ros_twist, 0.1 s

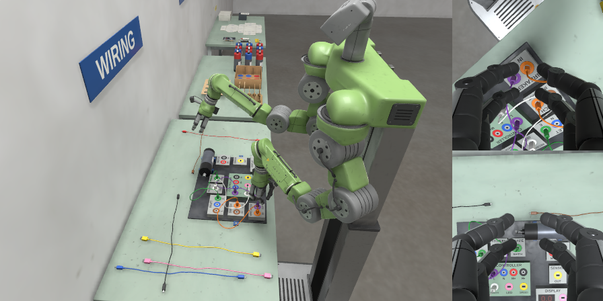R 566 -336 1115, 41 0 -91, 0 -100 0, 30, tips 18 -23 147, 18 23 146, -18 23 147, -18 -23 147. L 253 -54 942, -5 5 -100, 65 76 0, 20, tips 18 18 146, 18 -18 146, -18 -18 146, -18 18 147. Base. Camera 328 950 1925, 6 -80 -59, -100 -8 0

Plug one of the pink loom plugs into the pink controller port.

right_twist: {linear: {x: -0.015, y: 0.007, z: 0.010}, angular: {x: 0.00, y: 0.00, z: 0.00}}
right_gripper: {position: 0.030}
right_thumb: {thumb_x: 0.000, thumb_y: 0.000, thumb_z: 0.000}
right_index: {index_x: 0.000, index_y: 0.000, index_z: 0.000}
right_middle: {middle_x: 0.000, middle_y: 0.000, middle_z: 0.000}
right_ring: {ring_x: 0.000, ring_y: 0.000, ring_z: 0.000}
left_twist: {linear: {x: -0.013, y: 0.006, z: 0.003}, angular: {x: 0.00, y: 0.00, z: 0.00}}
left_gripper: {position: 0.020}
left_thumb: {thumb_x: 0.000, thumb_y: 0.000, thumb_z: 0.000}
left_index: {index_x: 0.000, index_y: 0.000, index_z: 0.000}
left_middle: {middle_x: 0.000, middle_y: 0.000, middle_z: 0.000}
left_ring: {ring_x: 0.000, ring_y: 0.000, ring_z: 0.000}
cmd_vel: {linear: {x: 0.122, y: -0.115}, angular: {z: 0.00}}
